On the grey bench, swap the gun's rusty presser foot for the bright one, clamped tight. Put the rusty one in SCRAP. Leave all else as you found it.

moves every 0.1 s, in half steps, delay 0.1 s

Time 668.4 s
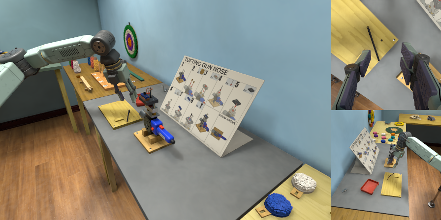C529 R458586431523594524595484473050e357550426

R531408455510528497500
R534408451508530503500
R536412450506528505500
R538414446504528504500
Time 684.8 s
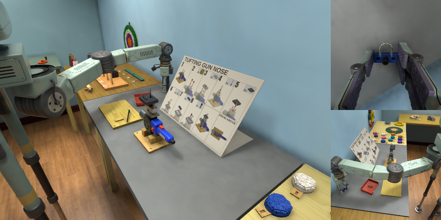C529 R498617523499600500512500599037e422562474

R500500500500500500492
hold
hold
hold
R500488500502502498500
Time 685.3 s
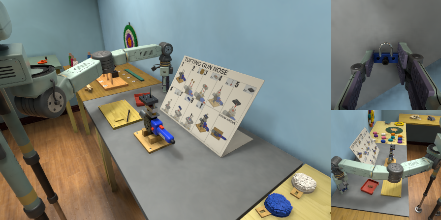C529 R498617523499600500512500599037e422562474

R500474500502504498500
R499454492509514495500
R500440482515526490500
R496426465522538484500
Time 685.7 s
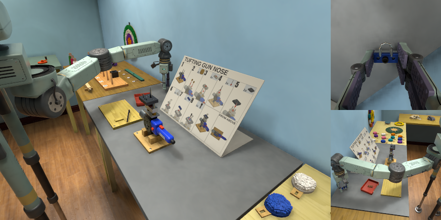C529 R498610522502600505520495598037e420559474

R494420447526544485500
R492420431528546487500e413464502
R493424421525548491500
R492428415525550495500
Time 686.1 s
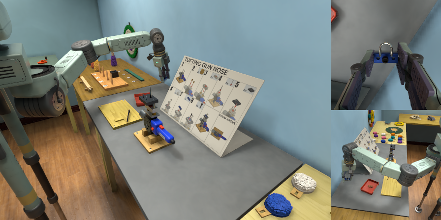C529 R496594510517596522548473583037e401551476

R490432412523548497500
R490436410518548500500
R490440408515548506500
R490444406511546509500
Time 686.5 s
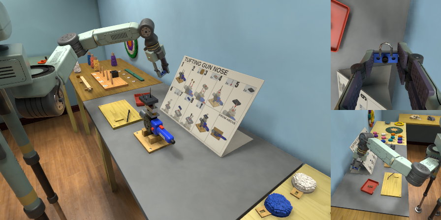C529 R494579491528591529573460556037e389543474

R489446402509546511500
R487448402509548511500
R489448400509548511500
R489452400507548511500
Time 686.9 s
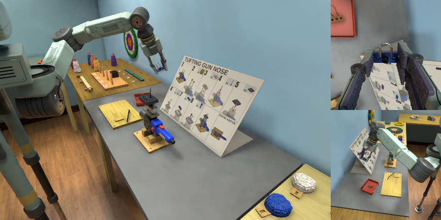C529 R491568470531591527590462523037e386537471

R489456400507548511500
R488456396507548511500
R488458396505548513500e533484496
R488462394502548514500
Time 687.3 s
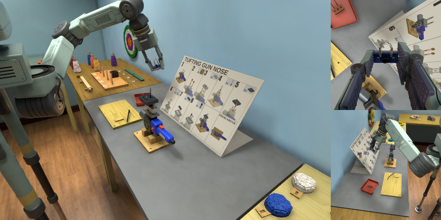C529 R488559449532592522595469489037e389531469

R488466394500548518500
R486470392498548522500
R486474390495550526500
R486480390493550527500
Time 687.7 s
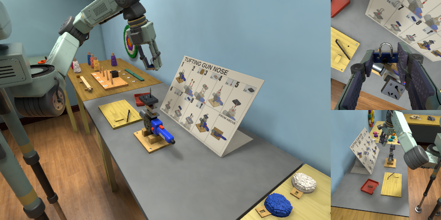C529 R485552426525596512588482456037e398527467

R486490392493550529500
R486510396495548528500e585496477
R488528406497546524500
R491546437496538518500
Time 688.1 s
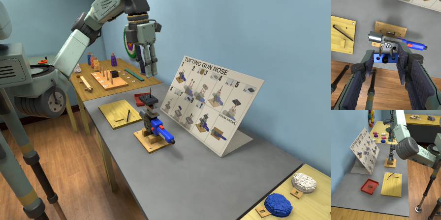C529 R482552403508600502569496427037e415523462

R496554467497526512500
R497550490497514506500
R500536498
R500522500
